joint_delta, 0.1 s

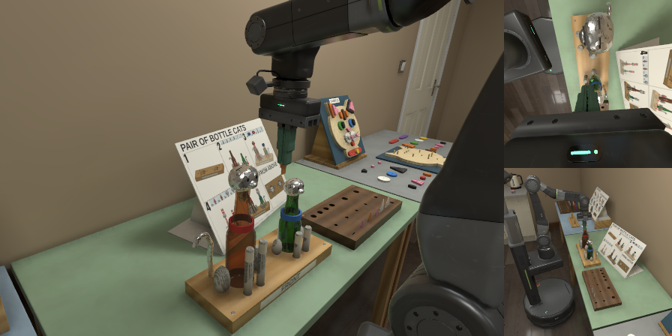R joints 14 6 95 0 79 -93, 374 -148 287, 0 0 -100, 98 -19 0, 0. Torso joints 377. Base. Camera 124 390 483, 48 -80 -35, -85 -53 5

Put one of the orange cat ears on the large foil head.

R430493454505553569499 B500500500
